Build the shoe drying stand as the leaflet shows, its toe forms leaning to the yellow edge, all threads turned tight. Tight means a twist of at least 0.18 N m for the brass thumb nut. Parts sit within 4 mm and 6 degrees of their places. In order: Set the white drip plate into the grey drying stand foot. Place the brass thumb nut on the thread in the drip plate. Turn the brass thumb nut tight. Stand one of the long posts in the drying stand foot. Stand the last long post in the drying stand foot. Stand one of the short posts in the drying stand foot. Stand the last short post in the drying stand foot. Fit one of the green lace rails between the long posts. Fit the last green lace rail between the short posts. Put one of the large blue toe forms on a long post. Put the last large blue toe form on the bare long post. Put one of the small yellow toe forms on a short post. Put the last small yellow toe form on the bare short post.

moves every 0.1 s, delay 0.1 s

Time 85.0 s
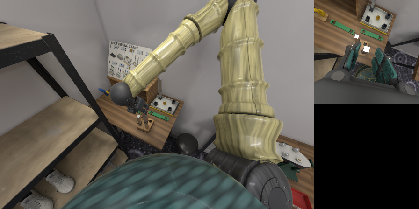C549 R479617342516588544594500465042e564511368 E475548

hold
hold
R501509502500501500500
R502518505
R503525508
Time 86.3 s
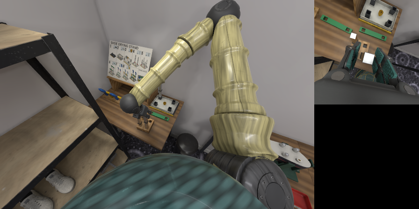C549 R481637348516588544593500465042e560523374 E475548

R500499499500500499467
hold
hold
hold
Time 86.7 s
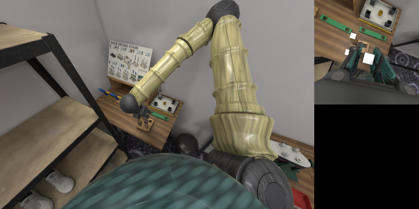C549 R481637348517588544593499465019e560523374 E475548

hold
hold
R499490499
R500479500
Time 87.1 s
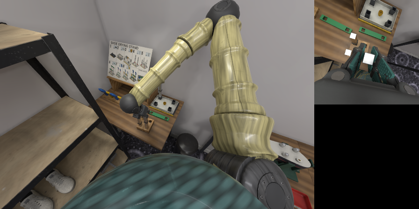C549 R481636348517588544593499465019e560523374 E475548

R501472501
R504469504
R512470515500501500500e537491489
R522474527
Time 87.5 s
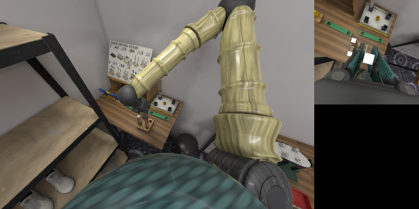C549 R483624350517588544594499465019e567516370 E475548

R530481536500502501500
R534487540
R533491541501501500500
R533492541501502499500
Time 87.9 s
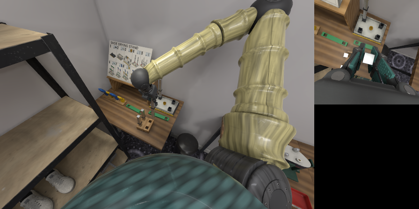C549 R495616366517589543593500463019e591517364 E475548

R534493541e545517486
R534493541501502500500e543520486
R535495540501502500500
R534495541501502500500
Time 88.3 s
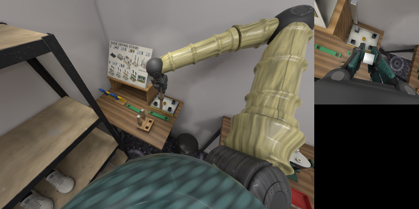C549 R510614385518589542592500460019e612525358 E475548

R534497540
R535500539500502499500
R536504539
R535507538501501500500
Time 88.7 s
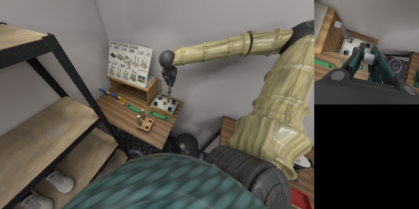C549 R526613403519589542591500458019e626533351 E475548

R529514530501501500500e517520493
R521519521501501499500e511516497
R511519512e504512501
R503515504e500506502
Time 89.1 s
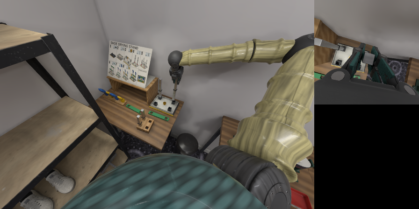C549 R537620415520589542590500456019e634541348 E475548

R500508500
hold
hold
hold
hold
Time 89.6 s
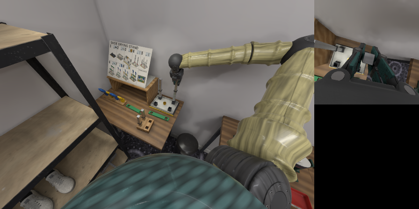C549 R538623415520588542590500456019e634542348 E475548

R499501500
R499503500
R499504499
R500505499
R500505499
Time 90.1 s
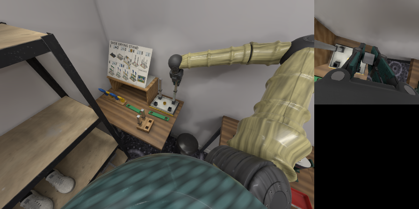C549 R537624416520588542590500456019e634542349 E475548

R499505500
R499505500
R499506499500500500500
R500505499
